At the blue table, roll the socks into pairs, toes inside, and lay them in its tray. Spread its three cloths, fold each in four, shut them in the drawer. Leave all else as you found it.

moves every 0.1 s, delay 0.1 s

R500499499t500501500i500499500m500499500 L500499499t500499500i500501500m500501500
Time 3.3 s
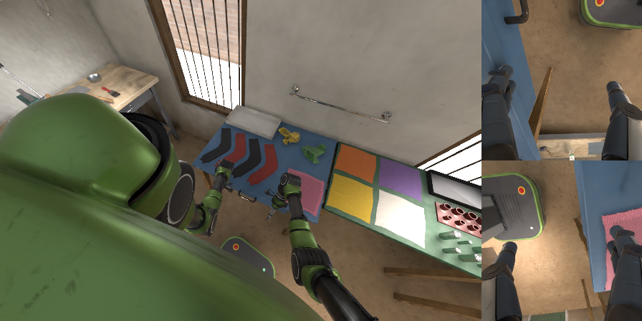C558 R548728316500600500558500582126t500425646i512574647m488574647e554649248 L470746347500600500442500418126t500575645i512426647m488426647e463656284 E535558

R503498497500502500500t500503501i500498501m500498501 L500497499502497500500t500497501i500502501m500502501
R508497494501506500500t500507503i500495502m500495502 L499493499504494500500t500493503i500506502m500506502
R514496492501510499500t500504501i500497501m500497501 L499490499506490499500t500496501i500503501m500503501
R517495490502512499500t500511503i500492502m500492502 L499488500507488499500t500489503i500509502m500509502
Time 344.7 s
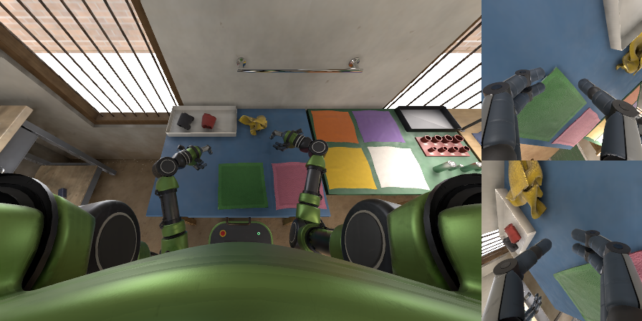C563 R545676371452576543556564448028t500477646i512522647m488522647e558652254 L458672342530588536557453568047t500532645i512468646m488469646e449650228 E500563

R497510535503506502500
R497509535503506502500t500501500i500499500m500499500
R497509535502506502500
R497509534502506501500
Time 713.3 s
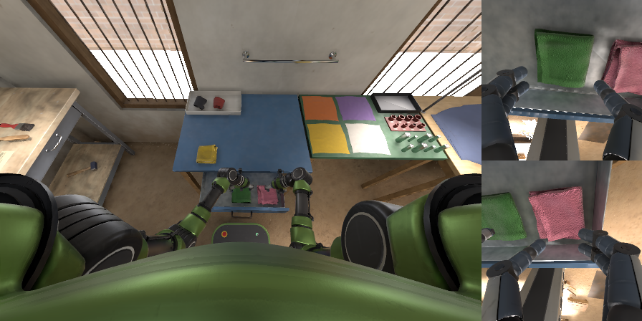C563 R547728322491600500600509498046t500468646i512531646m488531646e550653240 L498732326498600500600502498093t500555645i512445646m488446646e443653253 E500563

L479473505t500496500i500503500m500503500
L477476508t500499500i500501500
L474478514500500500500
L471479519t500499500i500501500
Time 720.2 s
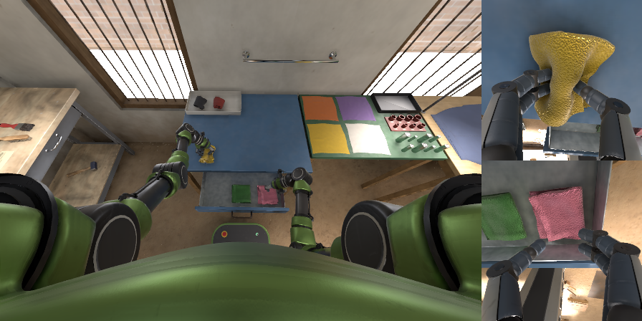C563 R547728321491600500600509498046t500468646i512531646m488531646e550653239 L442728385498600500600502498025t500521644i512479646m488479645e435634308 E500563

L500495498t500496499
L500494498
L500493498
L501492498t500496499i500504499
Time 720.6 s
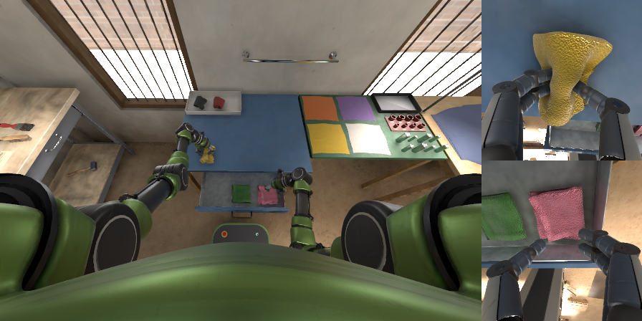C563 R547728321491600500600509498046t500468646i512531646m488531646e550653239 L442726384498600500600502498023t500520644i512480646m488480645e435635306 E500563

L501491498
L501492498
L501492498m500504500
L501493498
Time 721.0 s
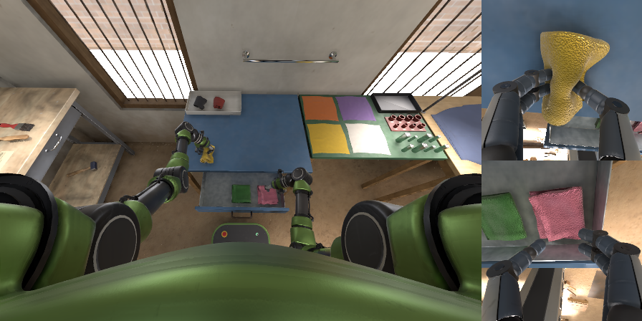C563 R547728321491600500600509498046t500468646i512531646m488531646e550653239 L442724384498600500600502498022t500519644i512480645m488480645e436637304 E500563

L501493498
L501495498t500496499i500504499m500504499
hold
hold
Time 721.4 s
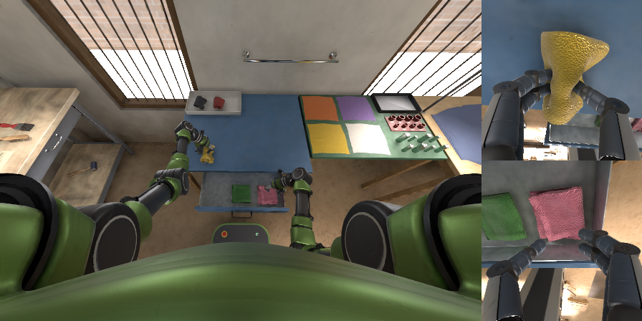C563 R547728321491600500600509498046t500468646i512531646m488531646e550653239 L443722384498600500600502498021t500519644i512481645m488481646e436638303 E500563

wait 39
L502492494
L504486489
L506482483
L507483481
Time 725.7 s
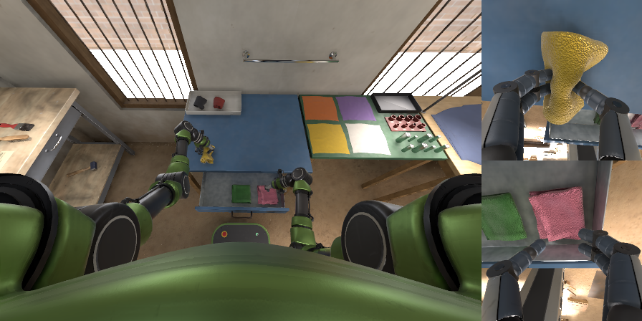C563 R547728321491600500600509498046t500468646i512531646m488531646e550653239 L443719381498600500600502498021t500519644i512481645m488481646e437640300 E500563

L509487478
L510491476
L511493473
L511494471
